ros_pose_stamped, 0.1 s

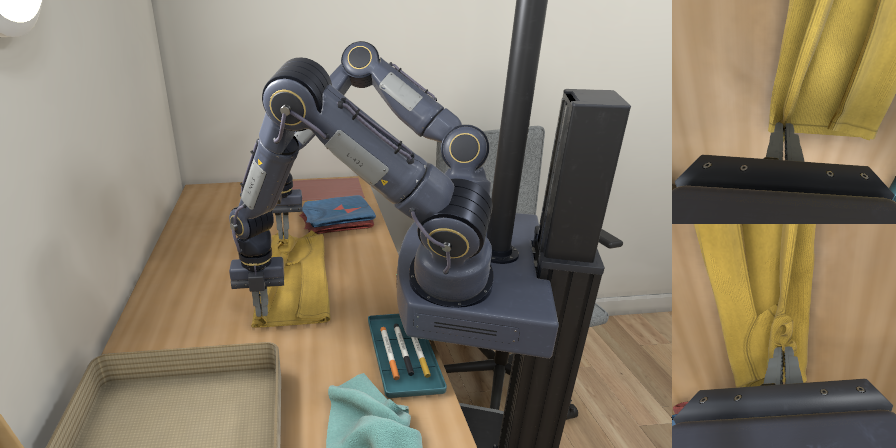R 521 -126 851, -1 0 -100, 94 35 0, 3. L 462 171 818, 0 0 -100, -94 -35 1, 3. Base. Camera 46 1000 1473, 25 -86 -44, -96 -27 -2
right_pose: {position: {x: 0.5213, y: -0.1257, z: 0.8515}, orientation: {x: -0.570, y: -0.822, z: 0.001, w: 0.003}}
right_gripper: {position: 0.0035}
left_pose: {position: {x: 0.4616, y: 0.1714, z: 0.8183}, orientation: {x: 0.821, y: -0.571, z: -0.001, w: 0.003}}
left_gripper: {position: 0.0027}
base: {forward: 0.0000, left: 0.0000, turn_left: 0.000}

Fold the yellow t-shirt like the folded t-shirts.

right_pose: {position: {x: 0.5373, y: -0.1197, z: 0.8527}, orientation: {x: -0.570, y: -0.822, z: 0.000, w: 0.001}}
right_gripper: {position: 0.0008}
left_pose: {position: {x: 0.4685, y: 0.1744, z: 0.8186}, orientation: {x: 0.821, y: -0.571, z: -0.001, w: 0.002}}
left_gripper: {position: 0.0000}
base: {forward: 0.0001, left: 0.0000, turn_left: 0.000}
